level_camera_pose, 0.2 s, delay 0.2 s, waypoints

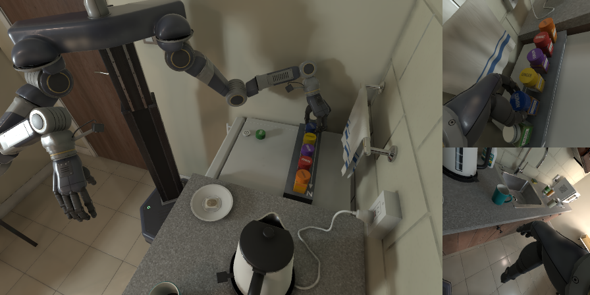R -413 550 371, 0 100 0, 32 0 -95, 96, tips 15 -12 123, 21 106 124, 4 106 125, -13 107 122, -28 104 102. L 347 672 771, 0 100 0, -43 0 90, 46, tips 16 -16 125, 24 -77 126, 6 -77 125, -10 -41 59, -21 -40 53. Base. Camera 791, -5 71 71, 100 7 0
R397638343500600500532500405096t500500500i500500500m500500500r500500500l500500500 L587668443500600500457500590046t500500500i500500500m500500500r500500500l500500500 B500500500

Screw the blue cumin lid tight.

R397637343500600500532500405096 L586668443499600500405499531053t499503500i500497500m500497500r500501505l500500502 B500500499
